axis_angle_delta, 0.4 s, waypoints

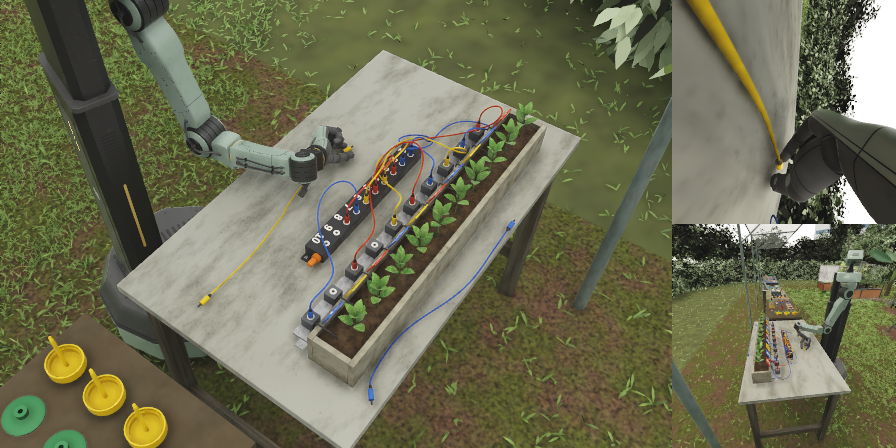R 475 -342 815, 86 -11 -51, 14 99 3, 11, tips 19 35 149, 20 77 150, 7 53 90, -13 48 80. Base. Camera -380 -1541 2270, 36 52 -77, 83 -56 0

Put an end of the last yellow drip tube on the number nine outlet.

position: 0.1 -2.2 0.0; rotation: -0.76 0.37 -0.54 0.1; gripper: 0.5; thumb: 0.0 0.5 -0.1; index: 0.1 -0.5 -0.1; middle: 0.0 0.0 -0.2; ring: 0.0 -0.1 -0.1
base: 0.0 0.0 0.0
